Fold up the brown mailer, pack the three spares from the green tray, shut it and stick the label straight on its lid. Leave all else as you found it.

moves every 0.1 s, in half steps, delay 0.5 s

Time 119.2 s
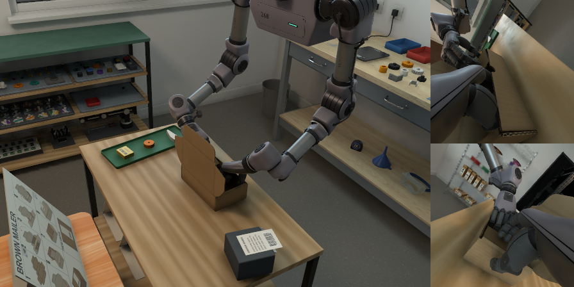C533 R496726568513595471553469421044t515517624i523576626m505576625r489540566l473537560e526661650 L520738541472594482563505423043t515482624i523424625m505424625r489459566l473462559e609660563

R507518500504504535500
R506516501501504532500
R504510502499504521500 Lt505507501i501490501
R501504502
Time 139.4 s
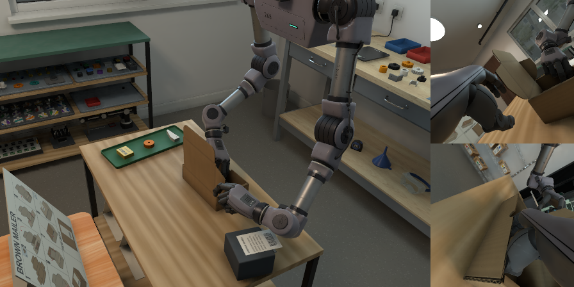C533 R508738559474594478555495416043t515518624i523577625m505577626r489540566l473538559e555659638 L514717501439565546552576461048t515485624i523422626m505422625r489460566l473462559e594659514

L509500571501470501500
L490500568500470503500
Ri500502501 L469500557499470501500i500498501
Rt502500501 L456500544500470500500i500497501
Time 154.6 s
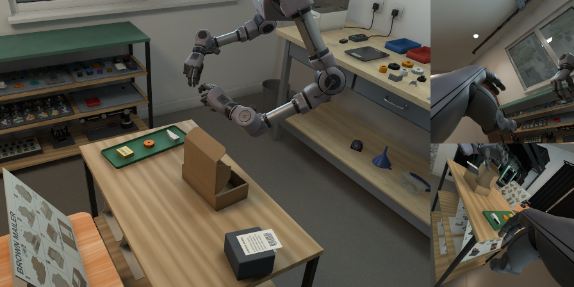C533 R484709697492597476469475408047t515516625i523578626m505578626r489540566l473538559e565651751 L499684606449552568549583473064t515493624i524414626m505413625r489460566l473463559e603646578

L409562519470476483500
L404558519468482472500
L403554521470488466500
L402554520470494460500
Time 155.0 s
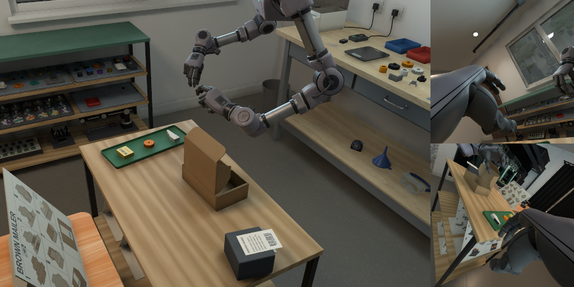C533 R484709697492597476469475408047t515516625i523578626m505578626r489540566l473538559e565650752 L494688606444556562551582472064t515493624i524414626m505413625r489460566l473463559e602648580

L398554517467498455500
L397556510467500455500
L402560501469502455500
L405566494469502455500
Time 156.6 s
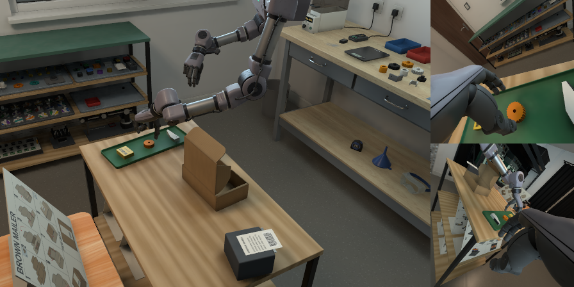C533 R484709697492597476469475408047t515516625i523578626m505578626r489540566l473538559e565650752 L440728610495600503586506449060t515490624i524415626m505416625r489460566l473463559e538660592

Lt500496500i500505500m500505500
Lt500496500i500505500m500505500
Lt500496500i500505500m500505500
Lt500496500i500505500m500505500
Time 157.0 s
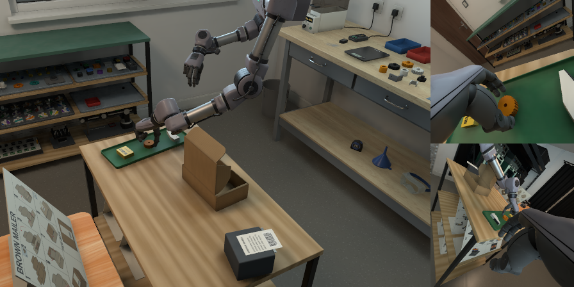C533 R484709697492597476469475408047t515516625i523578626m505578626r489540566l473538559e565651752 L440737610495600503586506449048t515485624i523421625m505422625r489460566l473463559e534659593

Lt500501500i500505500m500501500
Lt500497499i500501500m500502499
Lt501489498i500503499m500504498r500500498l500499499
Lt501483497i500505499m500506498r500500497l500500497
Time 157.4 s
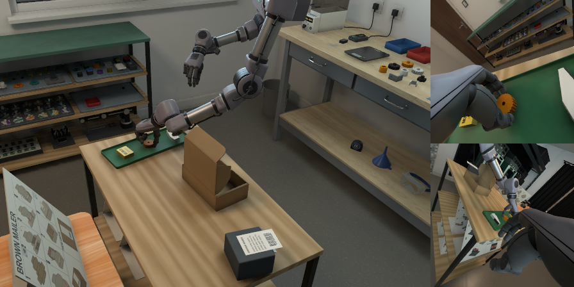C533 R484709697492597476469475408047t515516625i523578626m505578626r489540566l473538559e565651752 L440737610495600503586506449038t515481624i523427625m505428625r489460566l473463559e534659593

Lr500500497
Lt501485497i499508499m500508498r500500497l500500498
Lt501485497i499508498r500500497l500500498
Lr500500497l500500498
Lt501484496m500509497r500499497l500500498
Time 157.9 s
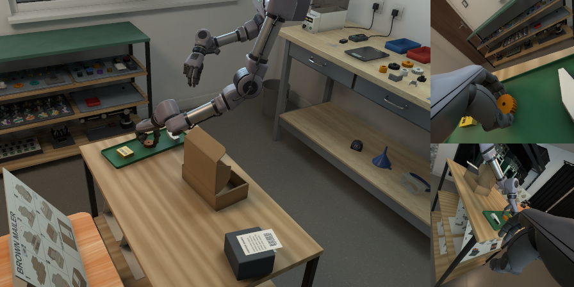C533 R484709697492597476469475408047t515516625i523578626m505578626r489540566l473538559e565651752 L440737610495600503586506449036t515480624i523428625m505430625r489460565l473462559e534659593

L498498499r500499497l500499498
Ll500499498
Lr500499498l500499498
hold
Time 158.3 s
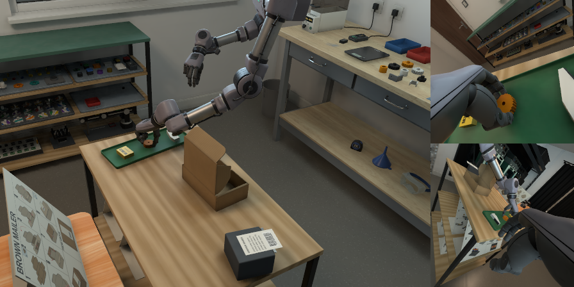C533 R484709697492597476469475408047t515516625i523578626m505578626r489540566l473538559e565651752 L440737610495600503586506449035t515479624i523429625m505430625r489460561l473462555e534659593

hold
L500492500t502483496i499508498r500499499l500499499
L500480500
L500466500
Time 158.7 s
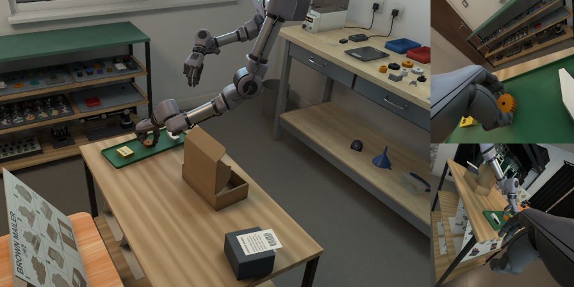C533 R484709697492597476469475408047t515516625i523578626m505578626r489540566l473538559e565651752 L440737610495600503586506449034t515479624i523429625m505430625r488459557l473461552e534659593

L503454497499500497500
L524446474495506483500
L550446454493514472500
L578452453492516474500
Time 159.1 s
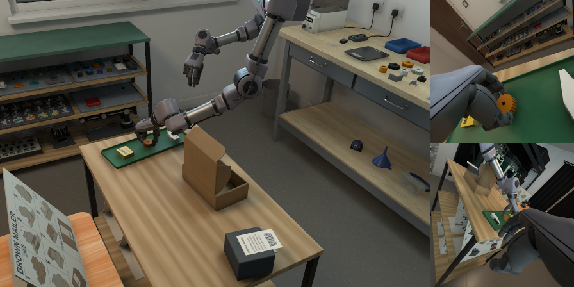C533 R484709697492597476469475408047t515516625i523578626m505578626r489540566l473538559e565651752 L440735610495600503586506449034t515479624i523429625m505430625r488457556l472460551e535659592

L596460468495516485500
L610470477498516495500
L612474476498512499500
L612478470499510502500
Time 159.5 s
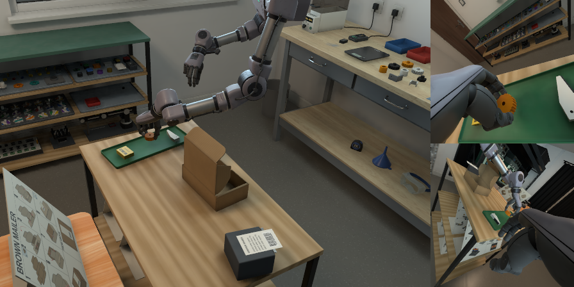C533 R484709697492597476469475408047t515516625i523578626m505578626r489540566l473538559e565651752 L443726607502600501585498447034t515479624i523429625m505430625r488457556l472460551e538660590

L611482467501508504500
L612486459502504507500
L608490451504500508500
L600494440503496510500
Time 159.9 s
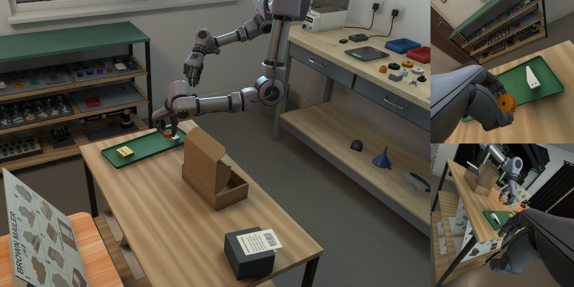C533 R484709697492597476469475408047t515516625i523578626m505578626r489540566l473538559e565651752 L467717599510599495577489438034t515479624i523429625m505430625r488457556l472460551e558660579

L591498428503494510500
L582502417506488508500
L569508408506484508500
L553512398506480508500
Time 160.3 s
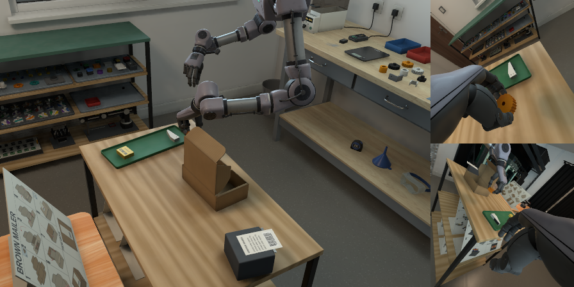C533 R484709697492597476469475408047t515516625i523578626m505578626r489540566l473538559e565651752 L487714592505600495576493435034t515479624i523429625m505430625r488457556l472460551e576654568

L542516388504476506500
L529520383503472503500
L518520388501474503500
L509514427499482502500
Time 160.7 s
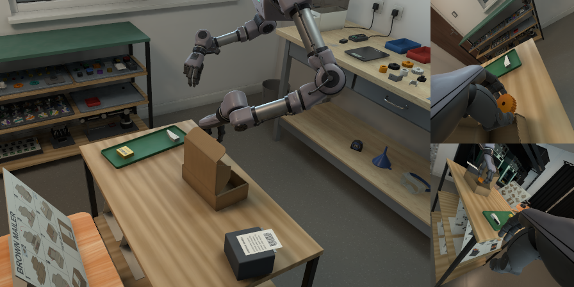C533 R484709697492597476469475408047t515516625i523578626m505578626r489540566l473538559e565651752 L507713575498600499581501441034t515479624i523429625m505430625r488457556l472460551e596631546

hold
L500504494
hold
L501502498t500483497l500499500
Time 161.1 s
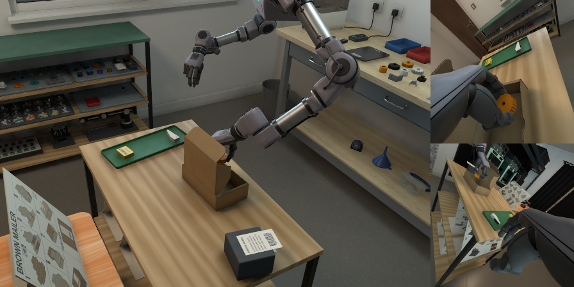C533 R484709697492597476469475408047t515516625i523578626m505578626r489540566l473538559e565651752 L514716552495600503590505456034t515479624i523429625m505430625r488457556l472460551e599622541

L502512501500502500500
L501526503
L500546500
L500562500
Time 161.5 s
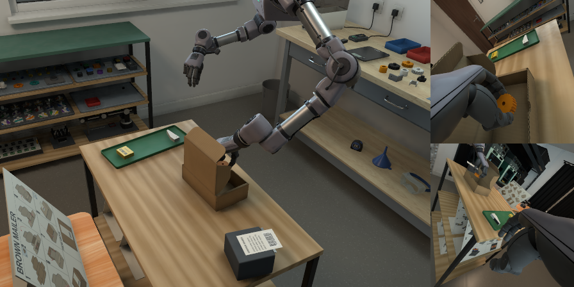C533 R484709697492597476469475408047t515516625i523578626m505578626r489540566l473538559e565651752 L514717548495600502591505459034t515479624i523429625m505430625r488457556l472460551e599622541

L499564502
L499558502
L501544498t502482496
L501530498
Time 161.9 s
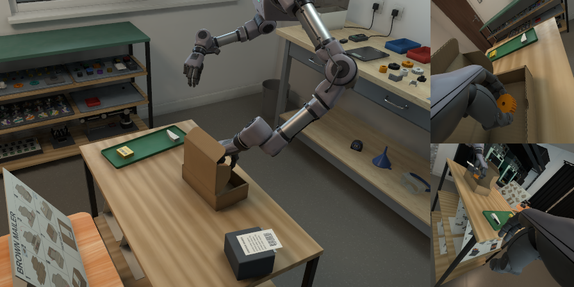C533 R484709697492597476469475408047t515516625i523578626m505578626r489540566l473538559e565651752 L514723548495600502591505458034t514479624i523429625m505430625r488457556l472459551e599628545

L501518498
L500510500
L500506500
hold
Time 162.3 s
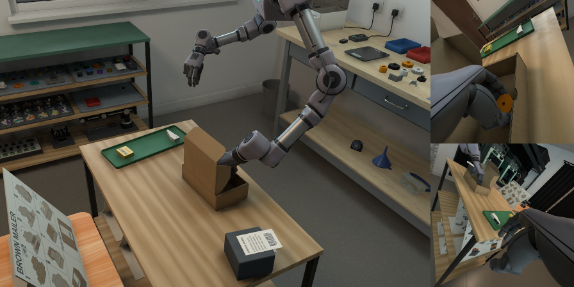C533 R484709697492597476469475408047t515516625i523578626m505578626r489540566l473538559e565650752 L514735549495600502591506458034t514479624i523429625m505430625r488457556l472459551e595638554

hold
L500500500
hold
Lt503483496
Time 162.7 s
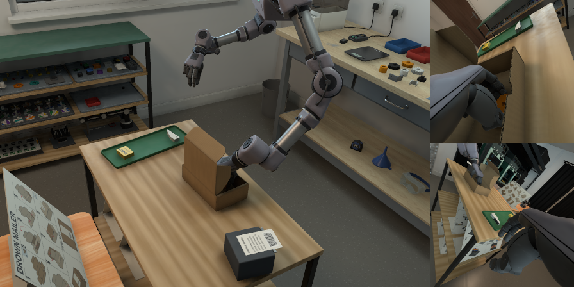C533 R484709697492597476469475408047t515516625i523578626m505578626r489540566l473538559e565650752 L514738549495600502591506458034t514479624i523429625m505430625r488457556l472459551e594640556

hold
Lt503485497i500507499m500507498
Lt500494499i500503500m500503499
Lt499500500i500500499m500499500
Lt499501500i500500499
Li500499500
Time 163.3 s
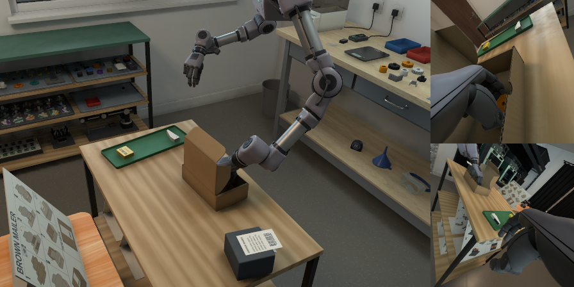C533 R484709697492597476469475408047t515516625i523578626m505578626r489540566l473538559e565651752 L514738549495600502591505458034t515479624i523429625m505430625r488457556l472459551e594640556

Lt500501500m500499500
Lt500502500i500498500m500498500
Lt500506500i501495500m500492500r500501502l500501502
Lt500506500i501493500m500492500r500501505l501502505
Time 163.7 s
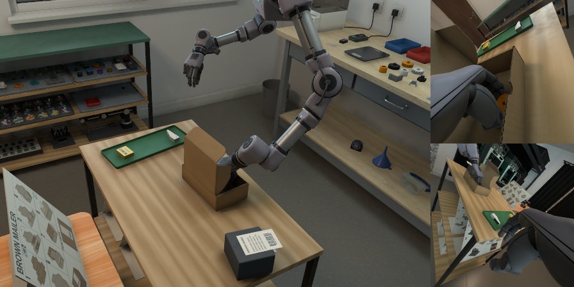C533 R484709697492597476469475408047t515516625i523578626m505578626r489540566l473538559e565651752 L514738549495600502591505458037t515480625i523428625m505429625r488457556l472459551e594640556

Lr500501506l501502506
Lr500501505l500502505
Lr500501505l500501503
Lr500501504l500500502
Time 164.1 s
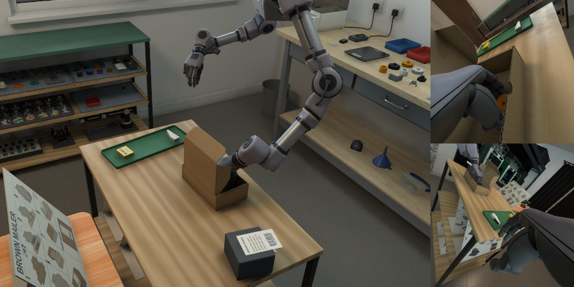C533 R484709697492597476469475408047t515516625i523578626m505578626r489540566l473538559e565651752 L514738549495600502591505458043t515483625i523425625m505425625r488458556l472460551e594640556

hold
Lt500499500l500500501
L501492498
L503480497
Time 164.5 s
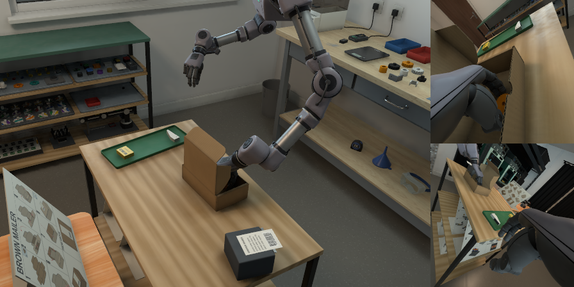C533 R484709697492597476469475408047t515516625i523578626m505578626r489540566l473538559e565650752 L514738549495600502591505458053t515487625i524420625m505420625r489459563l473462558e594640556

L503458497
L503438499
L501422498
L499416502500502500500
L499430540499520504500
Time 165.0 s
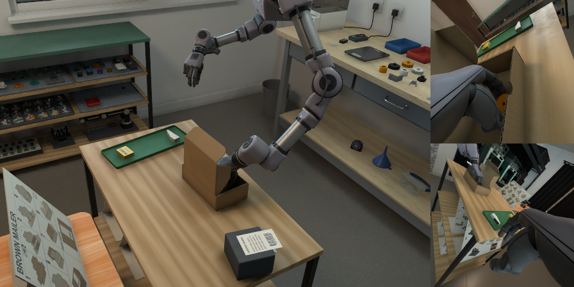C533 R484709697492597476469475408047t515516625i523578626m505578626r489540566l473538559e565651752 L514737549495600502591505458052t515487625i524420625m505419625r489460566l473462559e594640555

L499450587497542509500
L498466614496552511500
L492470618496556511500
L483472615496560511500
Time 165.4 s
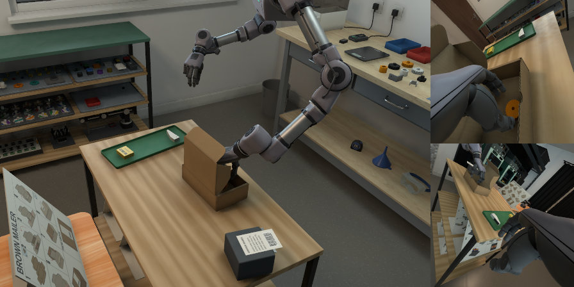C533 R484709697492597476469475408047t515516625i523578626m505578626r489540566l473538559e565651752 L515723548495600502591505458052t515487625i524420625m505419625r489460566l473462559e599625543

L475476614499560510500
L466480613502562507500
L460486609502560505500
L451492604504560506500
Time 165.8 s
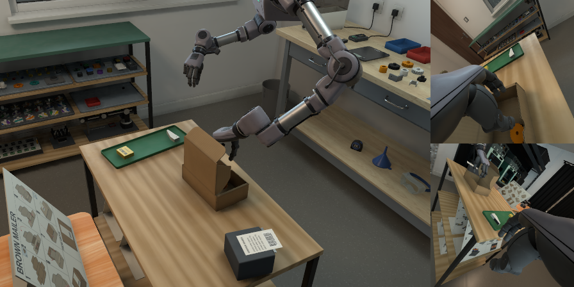C533 R484709697492597476469475408047t515516625i523578626m505578626r489540566l473538559e565651752 L514712566489599501574508433052t515487625i524420625m505419625r489460566l473462559e600623543

L441498600505562504500
L434504591507560505500
L424510588508562507500
L417520579509562510500
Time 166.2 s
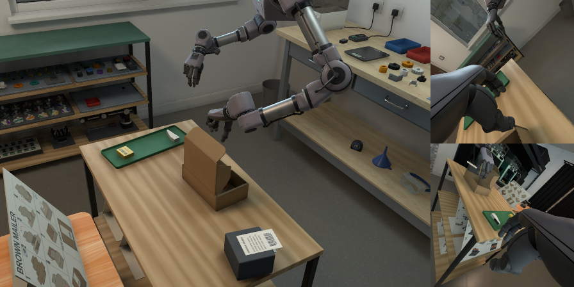C533 R484709697492597476469475408047t515516625i523578626m505578626r489540566l473538559e565650752 L508708590483598505538511408052t515487625i524420625m505419625r489460566l473462559e594639555

L412530569509560512500
L409540553507558515500
L409548540505556521500
L409558523500552525500
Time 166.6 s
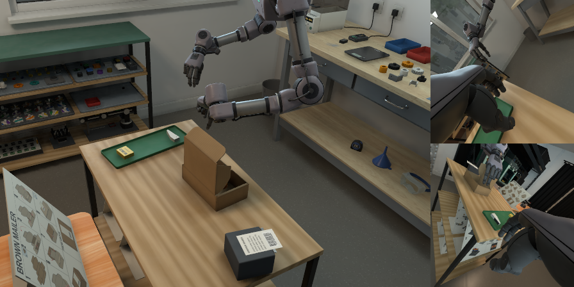C533 R484709697492597476469475408047t515516625i523578626m505578626r489540566l473538559e565650752 L498707608483598514500514401052t515487625i524420625m505419625r489460566l473462559e580654571

L416564509496548528500
L445548500496534522500
L477520498
L501504498497502503500
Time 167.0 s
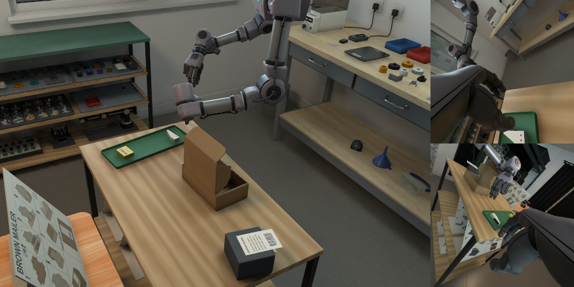C533 R484709697492597476469475408047t515516625i523578626m505578626r489540566l473538559e565650752 L478715624482594529451517414052t515487625i524420625m505419625r489460566l473462559e544661591

hold
hold
L497520501t500499500i500501501m500501500
L499542502t500495500i500505501m500505500
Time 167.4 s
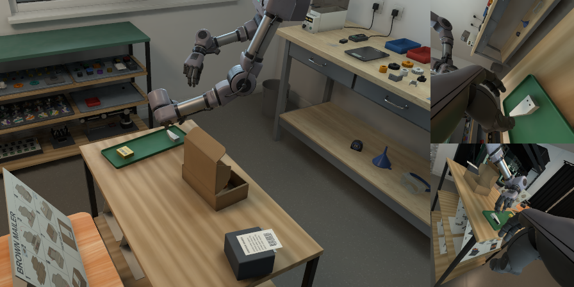C533 R483709697492597476469475408047t515516625i523578626m505578626r489540566l473538559e565650752 L463726627476591534426506433052t515487625i524420625m505419625r489460566l473462559e527656594

L499552502503498499500
L497548501t500495500i500505500m500505500
L498528499t500496500i499506500m500505500
L500510500t500496500i499507500m500505500
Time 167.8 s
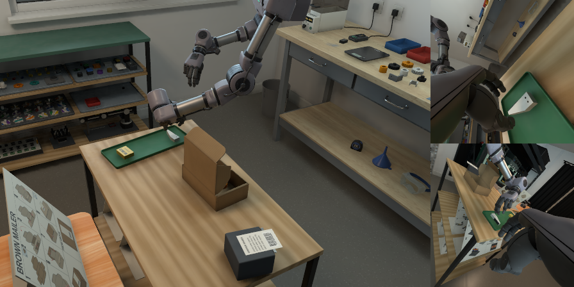C533 R484709697492597476469475408047t515516625i523578626m505578626r489540566l473538559e565650752 L463726626476591533426505432052t515487625i524420625m505419625r489460566l473462559e527656594

Lt500496500i499507500m500505500
Lt500495500i499507500m500505500
Lt500495500i499507500m500505500
Lt500495500i499507500m500505500
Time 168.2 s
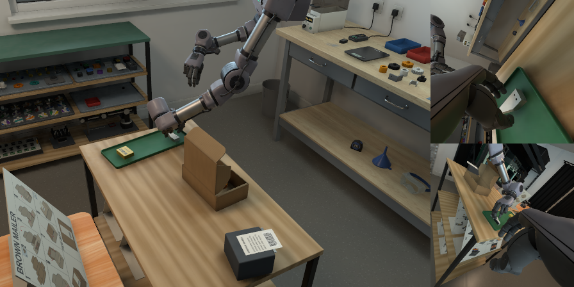C533 R484709697492597476469475408047t515516625i523578626m505578626r489540566l473538559e565650752 L462737627476591534427506432041t515481625i523425626m505425625r489460566l473462559e520654593

Lt500495500i499508499m500505500
Lt501500500i500502499m500505500
Lt501497499i500504499m500501500
Lt501489497i499506498m500502498l500500499
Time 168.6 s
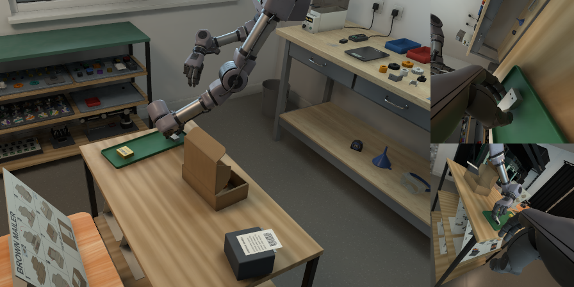C533 R484709697492597476469475408047t515516625i523578626m505578626r489540566l473538559e565651752 L463737627476591534427506432030t515477625i522433626m505431625r489460566l473462559e521654593

Lt501482495i499509497m500504497r500500497l500500497
Lt502479494i499512496m500507497
L500498500t502481495r500500497l500500498
L500490500r500500497l500500498
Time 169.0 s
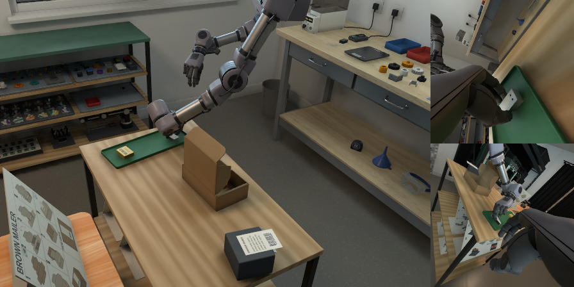C533 R484709697492597476469475408047t515516625i523578626m505578626r489540566l473538559e565651752 L463737627476591533427506432023t515476625i522438626m505437626r489460566l473462559e521654593

L500480500i499513496l500500498
L500466500r500500497l500500498
L507456498501498503500
L534456493506484513500t503483495r500499497l500499498
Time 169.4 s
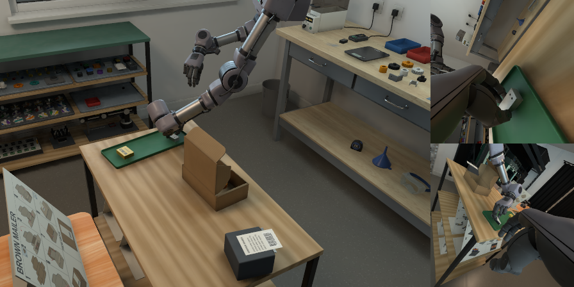C533 R484709697492597476469475408047t515516625i523578626m505578626r489540566l473538559e565650752 L463737627476591534427506432019t514472624i522438626m505438624r489460563l473462557e521654593

L570460489512468521500
L597464479519460524500
L601460468523454525500r500499499l500499498
L598458450524450523500
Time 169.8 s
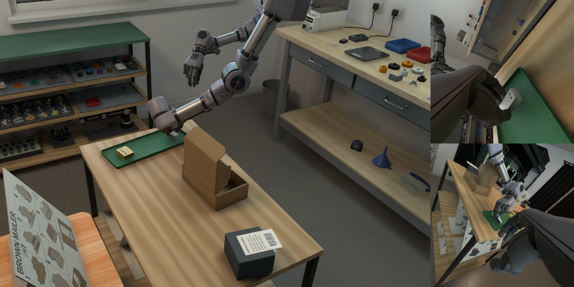C533 R484709697492597476469475408047t515516625i523578626m505578626r489540566l473538559e565651752 L463731627475591533427505432019t514472624i522438626m505438624r489460560l473462554e526656594

L597462435524450517500
L587468421524450511500
L574474411522450504500
L562480401520452497500
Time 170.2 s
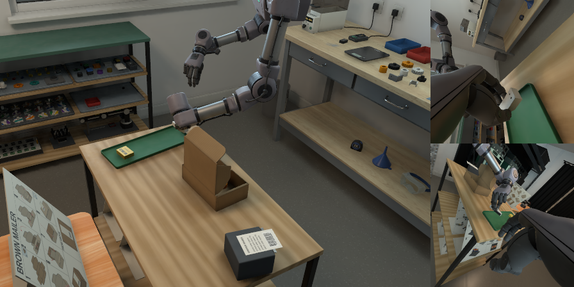C533 R484709697492597476469475408047t515516625i523578626m505578626r489540566l473538559e565651752 L477722623455583533444503417019t514472624i522438626m505438624r488459557l473461553e562662588

L550486395515452493500
L537494388509452486500
L526500384505452479500
L509506384500452475500
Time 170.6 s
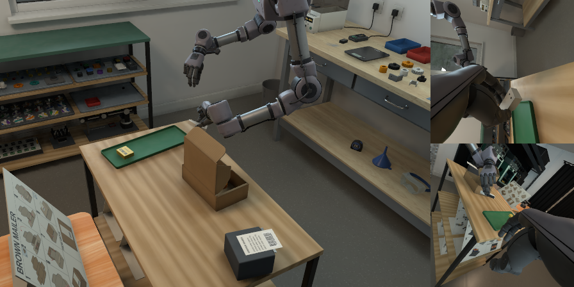C533 R484709697492597476469475408047t515516625i523578626m505578626r489540566l473538559e565651752 L496714609436573526477515404019t514472624i522438626m505438624r488458557l472461551e593651574

L496514384495452471500
L482522390490452469500
L466528392482452466500
L468520423484464473500
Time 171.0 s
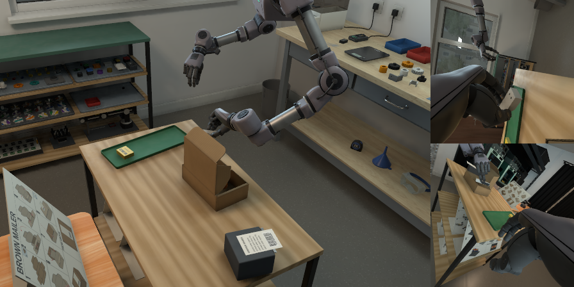C533 R484709697492597476469475408047t515516625i523578626m505578626r489540566l473538559e565651752 L506711586436576512512525404019t514472624i522438626m505438624r488458557l472461551e604637561

L482508462491482488500t503483495i499514495m500505498r500499499l500499500
hold
hold
L500502500
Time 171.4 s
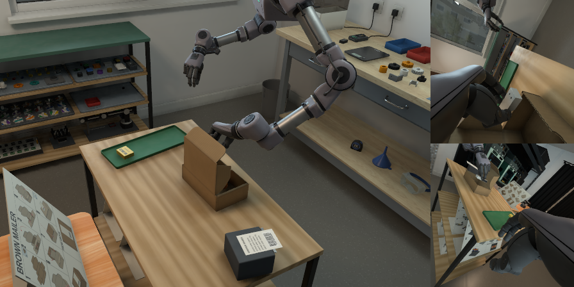C533 R484709697492597476469475408047t515516625i523578626m505578626r489540566l473538559e565651752 L505715562455589490548515413019t514472624i522438626m505438624r488458557l472461551e600632550

L500512500
L501526503500502500500
L501546503
L500560500
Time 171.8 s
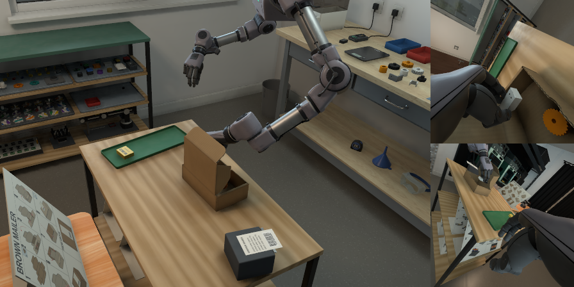C533 R484709697492597476469475408047t515516625i523578626m505578626r489540566l473538559e565651752 L502717554464591480559506419019t514472624i522438626m505438624r488457556l472460551e597631548

L502564501
L502558501
L500544500
L500530500
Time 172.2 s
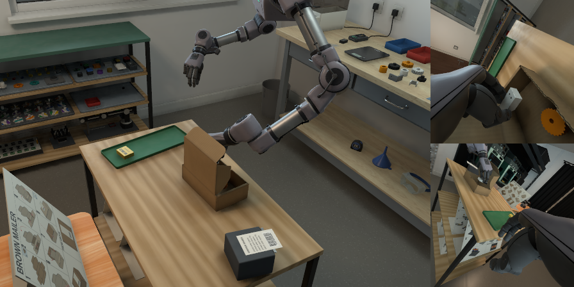C533 R484709697492597476469475408047t515516625i523578626m505578626r489540566l473538559e565650752 L502721554464591481558506419019t514472624i522438626m505438624r488457556l472460551e596636552

L501518498
L500512500
hold
Lt504482495i499514495m500504499
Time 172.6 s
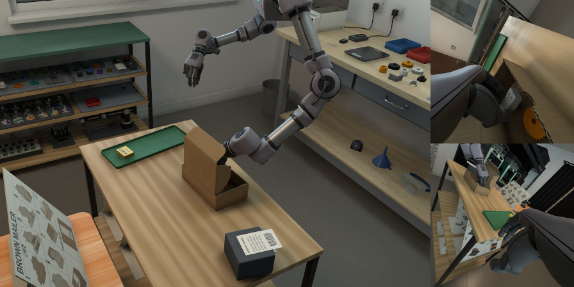C533 R484709697492597476469475408047t515516625i523578626m505578626r489540566l473538559e565650752 L502733554464591481558506419019t514472624i522438626m505438624r488457556l472460551e592643559

hold
hold
L500500500
hold
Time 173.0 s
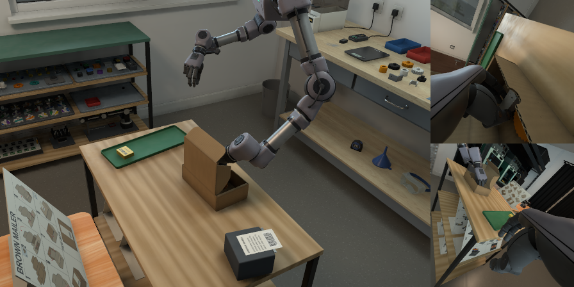C533 R484709697492597476469475408047t515516625i523578626m505578626r489540566l473538559e565650752 L502737554464591481558506419019t514473624i522438626m505438624r488457556l472460551e590646562

hold
hold
L500500500
Lt502482495m500503500
hold
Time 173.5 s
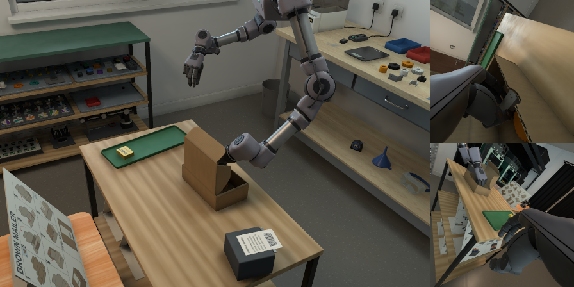C533 R484709697492597476469475408047t515516625i523578626m505578626r489540566l473538559e565651752 L502737554464591481558506419019t515473624i522438626m505438624r488457556l472460551e590646562

hold
Lt502487497i499510497m500502500
Lt501496499i500503499m500501500
Lt500501500i500499500m500499500
hold
Lt500501500m500498500
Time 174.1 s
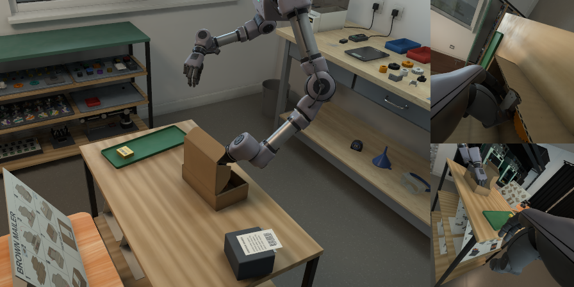C533 R484709697492597476469475408047t515516625i523578626m505578626r489540566l473538559e565651752 L502737554464591480558506419019t514472624i522438626m505438624r488457556l472460551e590646562

Li500499500
Lt501503500i500497499m500496500
Lt501507500i501491499m500491501r500501503l500501503
Lt501509500i501488499m500488501r500501505l501502505
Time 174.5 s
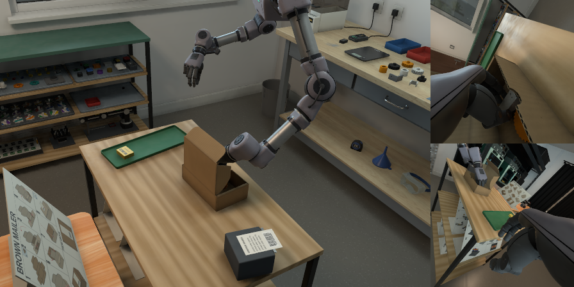C533 R484709697492597476469475408047t515516625i523578626m505578626r489540566l473538559e565650752 L502737554464591480558506419022t514474624i522437626m505438624r488457556l472460551e590646562

Lt500510500i501488500m500488501r500501505l501502506
Lt500508500i501491500m500491500r500501505
Lt500504500r500501505l500500503
Lt500501500m500497500r500501504l500500502
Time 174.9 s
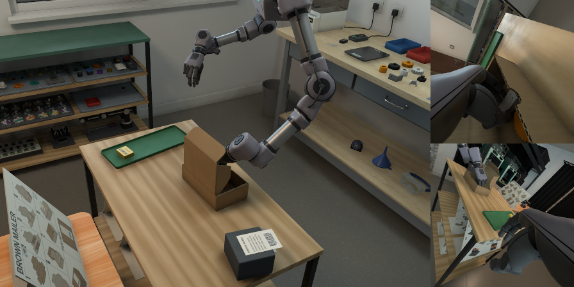C533 R484709697492597476469475408047t515516625i523578626m505578626r489540566l473538559e565651752 L502737554464591480558506419030t515478624i522433626m505433624r488457556l472460552e590646562

Lm500498500
Lm500498500r500501501
hold
L500498500
